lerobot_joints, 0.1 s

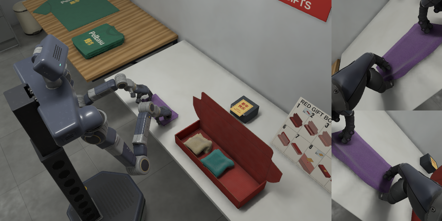R joints 36 31 -75 98 10 -74 35, 494 -70 28, 0 0 -100, 98 18 0, 46, tips 15 16 126, 25 76 127, 7 78 127, -10 41 62, -21 40 56. L joints 40 18 -59 102 8 -74 14, 494 126 29, 0 0 -100, -99 17 0, 33, tips 15 -22 125, 25 -69 127, 6 -72 126, -10 -40 62, -21 -40 56. Torso joints 582. Base. Camera -72 -1074 1382, 34 58 -74, 82 -57 -7
{"right_j1.pos": 36.1, "right_j2.pos": 30.6, "right_j3.pos": -74.7, "right_j4.pos": 98.5, "right_j5.pos": 9.5, "right_j6.pos": -74.4, "right_j7.pos": 35.0, "right_grip.pos": 48, "right_thumb_x.pos": 15.1, "right_thumb_y.pos": 16.3, "right_thumb_z.pos": 125.6, "right_index_x.pos": 25.2, "right_index_y.pos": 76.2, "right_index_z.pos": 127.3, "right_middle_x.pos": 6.8, "right_middle_y.pos": 77.9, "right_middle_z.pos": 126.7, "right_ring_x.pos": -10.0, "right_ring_y.pos": 41.0, "right_ring_z.pos": 62.1, "right_little_x.pos": -21.4, "right_little_y.pos": 39.9, "right_little_z.pos": 56.1, "left_j1.pos": 39.9, "left_j2.pos": 18.1, "left_j3.pos": -59.1, "left_j4.pos": 101.6, "left_j5.pos": 7.9, "left_j6.pos": -74.1, "left_j7.pos": 13.8, "left_grip.pos": 35, "left_thumb_x.pos": 14.9, "left_thumb_y.pos": -22.1, "left_thumb_z.pos": 124.9, "left_index_x.pos": 25.5, "left_index_y.pos": -68.9, "left_index_z.pos": 127.0, "left_middle_x.pos": 6.3, "left_middle_y.pos": -71.7, "left_middle_z.pos": 125.9, "left_ring_x.pos": -9.8, "left_ring_y.pos": -40.5, "left_ring_z.pos": 62.0, "left_little_x.pos": -21.1, "left_little_y.pos": -39.7, "left_little_z.pos": 55.9, "t1.pos": 581.7, "forward.pos": 0.0, "left.pos": 0.0, "turn_left.pos": 0.0}

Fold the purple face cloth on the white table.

{"right_j1.pos": 36.0, "right_j2.pos": 30.7, "right_j3.pos": -74.7, "right_j4.pos": 98.5, "right_j5.pos": 9.6, "right_j6.pos": -74.4, "right_j7.pos": 35.0, "right_grip.pos": 70, "right_thumb_x.pos": 15.3, "right_thumb_y.pos": 5.3, "right_thumb_z.pos": 124.2, "right_index_x.pos": 23.6, "right_index_y.pos": 87.5, "right_index_z.pos": 125.3, "right_middle_x.pos": 5.9, "right_middle_y.pos": 88.4, "right_middle_z.pos": 125.0, "right_ring_x.pos": -9.9, "right_ring_y.pos": 40.9, "right_ring_z.pos": 64.0, "right_little_x.pos": -21.6, "right_little_y.pos": 39.6, "right_little_z.pos": 57.7, "left_j1.pos": 39.9, "left_j2.pos": 18.1, "left_j3.pos": -59.1, "left_j4.pos": 101.6, "left_j5.pos": 8.0, "left_j6.pos": -74.1, "left_j7.pos": 13.8, "left_grip.pos": 53, "left_thumb_x.pos": 14.7, "left_thumb_y.pos": -13.4, "left_thumb_z.pos": 124.2, "left_index_x.pos": 23.8, "left_index_y.pos": -78.9, "left_index_z.pos": 125.0, "left_middle_x.pos": 6.3, "left_middle_y.pos": -80.3, "left_middle_z.pos": 125.5, "left_ring_x.pos": -9.8, "left_ring_y.pos": -40.5, "left_ring_z.pos": 63.8, "left_little_x.pos": -21.0, "left_little_y.pos": -39.5, "left_little_z.pos": 57.6, "t1.pos": 581.7, "forward.pos": 0.1, "left.pos": 0.0, "turn_left.pos": 0.0}
